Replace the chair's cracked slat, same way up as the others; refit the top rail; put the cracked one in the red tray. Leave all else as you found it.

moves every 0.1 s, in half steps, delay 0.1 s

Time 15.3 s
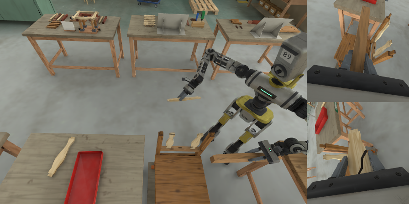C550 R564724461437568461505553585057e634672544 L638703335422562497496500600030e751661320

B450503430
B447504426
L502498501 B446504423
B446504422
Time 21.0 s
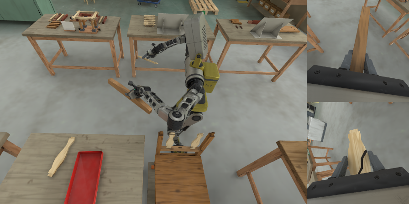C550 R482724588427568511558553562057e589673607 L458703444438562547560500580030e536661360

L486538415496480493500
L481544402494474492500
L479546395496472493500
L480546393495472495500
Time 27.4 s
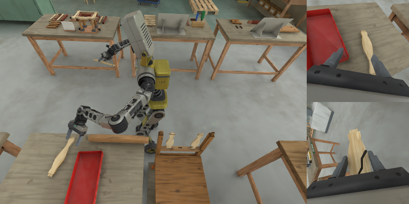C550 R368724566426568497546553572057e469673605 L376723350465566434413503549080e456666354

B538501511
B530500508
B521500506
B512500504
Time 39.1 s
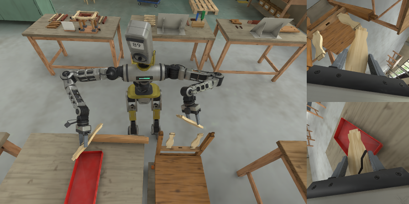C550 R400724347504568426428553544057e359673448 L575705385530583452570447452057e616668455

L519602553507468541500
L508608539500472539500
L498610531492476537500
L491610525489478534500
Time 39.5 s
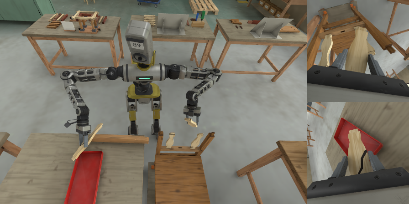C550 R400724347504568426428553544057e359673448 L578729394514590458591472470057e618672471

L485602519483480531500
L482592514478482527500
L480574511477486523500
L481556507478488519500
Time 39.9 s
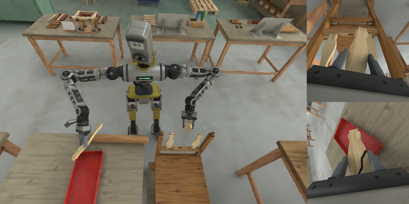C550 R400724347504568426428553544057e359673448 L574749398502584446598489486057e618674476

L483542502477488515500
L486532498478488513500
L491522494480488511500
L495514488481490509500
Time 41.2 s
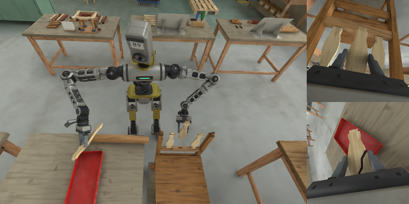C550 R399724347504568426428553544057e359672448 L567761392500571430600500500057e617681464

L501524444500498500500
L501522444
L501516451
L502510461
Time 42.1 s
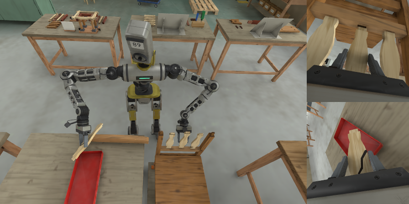C550 R400724347504568426428553544057e359673448 L567766377501571430600500501057e614686453

L495512503
L498512501498500501500
L500510500
L500506500500500500500
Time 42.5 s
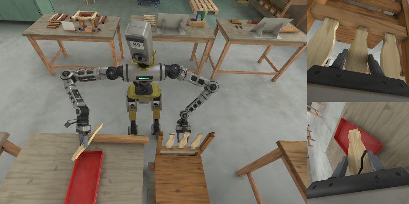C550 R400724347504568426428553544057e359673448 L567769377500571429600501501057e613688452

hold
hold
hold
L500506500
L500512500
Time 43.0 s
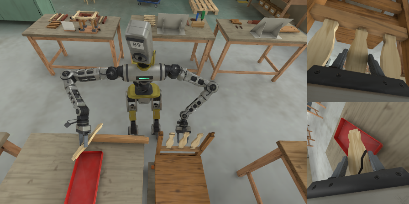C550 R400724347504568426428553544057e359673448 L567769377500571430600500501057e613688452

L500516500
L500514500
L499508502
hold
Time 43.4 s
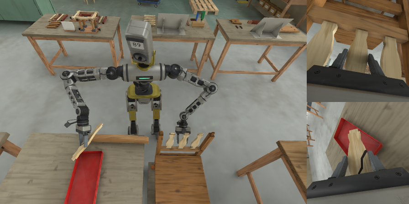C550 R399724347504567426428553544057e359672448 L567772377500571429600500501057e612690451

hold
L499506502502500501523
hold
hold
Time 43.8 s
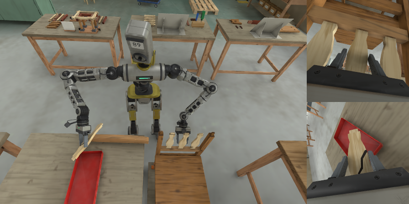C550 R400724347504568426428553544057e359673448 L567772377500571429600501501080e612690451

hold
hold
hold
L501484521
L499468543e514476531
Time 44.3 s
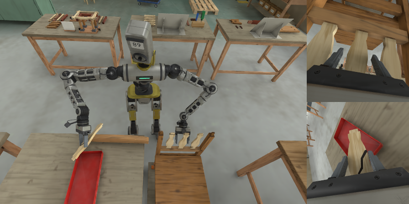C550 R400724347504568426428553544057e359673448 L567771379500571429600501501080e613689453

L499460556e516470540
L497458555
L491466547503498503500
L480478534508496510500
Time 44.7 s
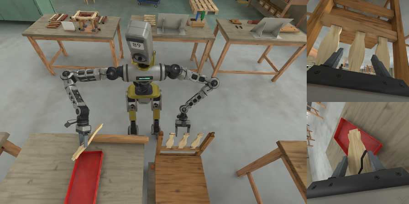C550 R400724347504567426428553544057e359673448 L566763391500572430600501501080e616683462

L452488518513490520500
L421494507521484529500
L398494503527480537500
L384486501528476541500e473524418
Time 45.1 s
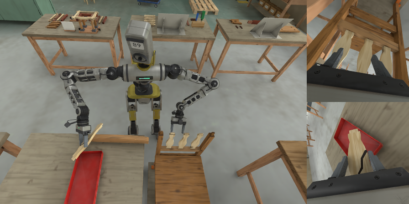C550 R399724347504568426428553544057e359673448 L550760394491580441597521514080e614686454

L379478502530476541500e467520414
L382470501532476542500e463518422
L385464497532474542500e460518427
L388460494532474542500e457512430
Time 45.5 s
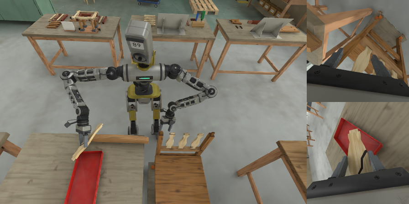C550 R400724347504568426428553544057e359673448 L524754394475587458581543540080e606690436

L391456489533474540500e454508433
L393450483533476538500e450510439
L398450478535476539500e451506445
L404452474537476539500
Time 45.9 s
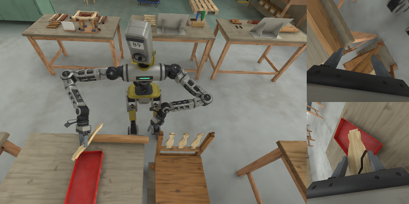C550 R399724347504568426428553544057e359673448 L501744391456586474557549566080e595692422

L411454469538476537500
L418456465538478537500
L426460461538478537500
L430464460539478538500
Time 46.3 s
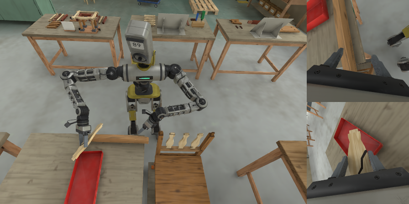C550 R400724347504568426428553544057e359673448 L482734383436576489531538587080e584695415

L433466457539480538500
L437468456538480535500
L444470456536480535500
L448472457532482534500
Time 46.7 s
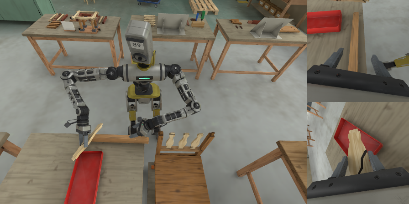C550 R399724347504568426428553544057e359673448 L468727374419558498509515598080e574702412

L458480466528486526500
L470486475519490520500
L485492486509494511500
hold
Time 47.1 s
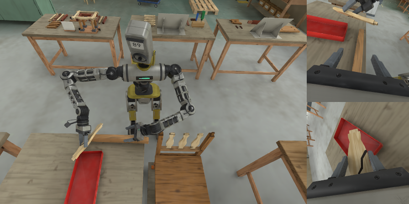C550 R399724347504568426428553544057e359673448 L461724368411546500500500600080e567706411

hold
L500500500
L498504501501500498484
L481520507500500485500e486480484
L463540513500500471500e467464470
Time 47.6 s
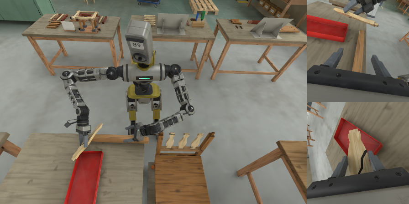C550 R400724347504568426428553544057e359673448 L460725368412547500499499600065e566705410

L450552517500502463500
L448558517500502463500
L456556511499500473500
L465550505499500487500
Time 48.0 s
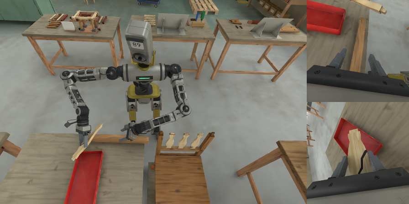C550 R399724347504568426428553544057e359673448 L450736372427568501501500600064e553699404

L473544501
L477538500
L485522500498500499500
hold
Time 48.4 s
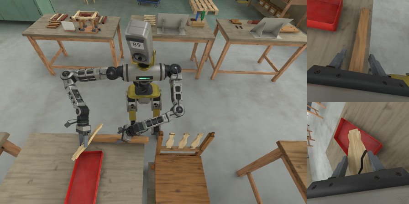C550 R400724347504568426428553544057e359673448 L444745372429571501501500600064e547702405

hold
hold
L500500500500500500460
L500500500500500500460
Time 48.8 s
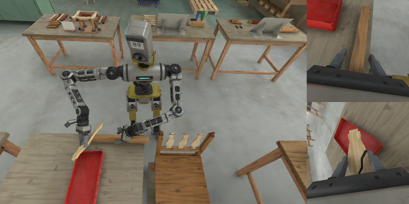C550 R400724347504568426428553544057e359673448 L444745372429571500501501600064e547702405

L500500500500500500460
L500500500500500500470
hold
hold
L500474500
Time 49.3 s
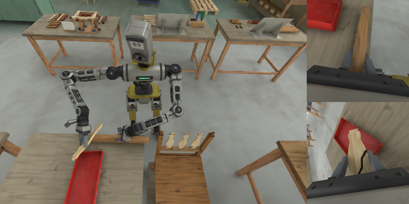C550 R400724347504568426428553544057e359673448 L444745372429571500501500600030e547702405

L502450501
L505444497499504498500e506464485
L518456497500510492500
L549470487499516489500
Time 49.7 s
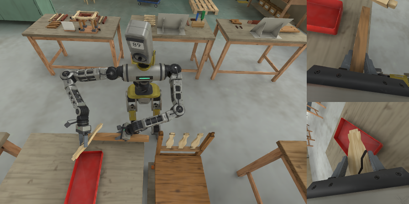C550 R400724347504568426428553544057e359673448 L445737372431572502503501600030e548696402

L582480475497518487500
L604484468498514491500
L609478466499508496500
L610474468500502500500e573486514
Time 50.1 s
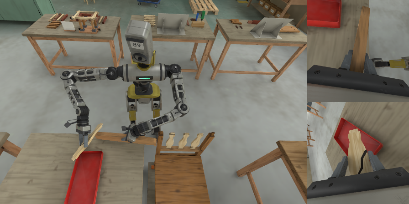C550 R400724347504568426428553544057e359673448 L463733366437578509515501599030e559692403

L610468470501498502500e576482519
L611462474501494504500
L608456478500490506500
L606452483500488508500
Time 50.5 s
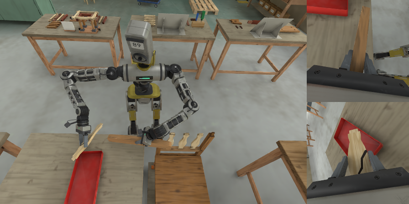C550 R400724347504568426428553544057e359673448 L487725360435576507512501599030e575689407

L606448490502488509500
L606444500502488507500
L603444510500488506500
L601448524499490504500e570478556
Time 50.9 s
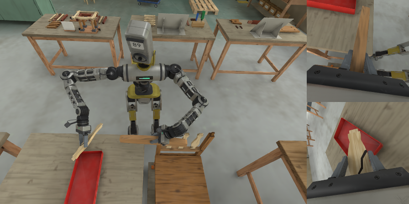C550 R400724347504568426428553544057e359673448 L510714358431572502503500600030e591687417

L602456536501494502500e566476562
L603466547501496502500e563482571
L601478555e559486578
L600492560500498500500
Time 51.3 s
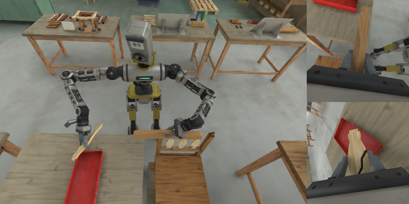C550 R400724347504567426428553544057e359673448 L533706367429570499498500600030e605683432

L599500562
L595508561
L589512555
L571512544
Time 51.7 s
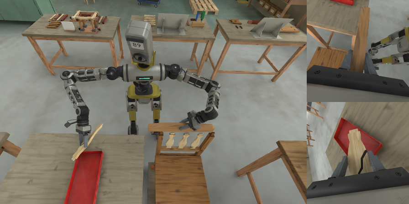C550 R400724347504568426428553544057e359673448 L554706380429570498498501600030e614680451

L551510533
L526506518
hold
hold
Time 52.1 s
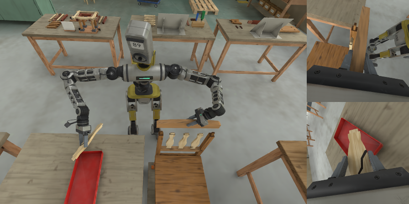C550 R400724347504568426428553544057e359673448 L563708385429570498498500600030e616679457

L500498500
L501498496
L501502475
L498508454500502500500
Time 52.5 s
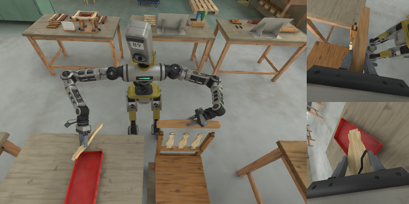C550 R400724347504567426428553544057e359673448 L564709383429571498498500600030e615680454

L499516458
L500522477
L500522492498500499500
L501518498
